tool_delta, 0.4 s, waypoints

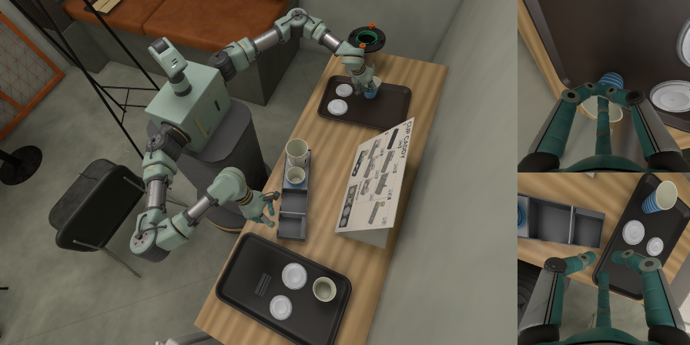R -105 918 281, 36 91 -19, -46 0 -89, 28, tips 0 -22 147, 19 11 146, -19 11 146. L 363 1047 920, 45 89 3, -88 45 -18, 0, tips 0 4 147, 6 -4 146, -7 -5 147. Base. Camera 1130, -13 89 44, 99 15 0

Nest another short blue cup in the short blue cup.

R500500500500500500501t500500500i500500500m500500500 L503482463501501501506t500486492i484510489m517511488 B500500500
